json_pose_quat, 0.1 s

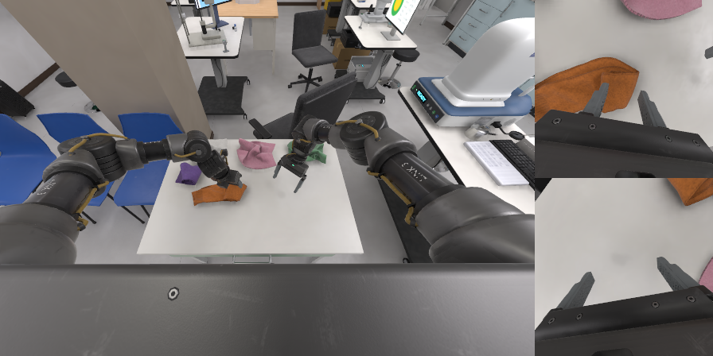R 535 -84 855, -38 33 -86, 64 77 1, 108. L 514 145 880, 20 -17 -96, -28 -95 11, 52. Base. Camera 119 0 1553, 53 0 -85, 0 -100 0
{"right": {"position": [0.535, -0.084, 0.855], "rotation": [0.244, -0.329, -0.908, -0.092], "gripper": 0.108}, "left": {"position": [0.514, 0.145, 0.880], "rotation": [0.073, 0.982, -0.137, 0.111], "gripper": 0.052}, "base": [0.000, 0.000, 0.000]}

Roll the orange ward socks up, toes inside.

{"left": {"position": [0.506, 0.125, 0.869], "rotation": [-0.007, 0.981, -0.153, 0.122], "gripper": 0.057}}
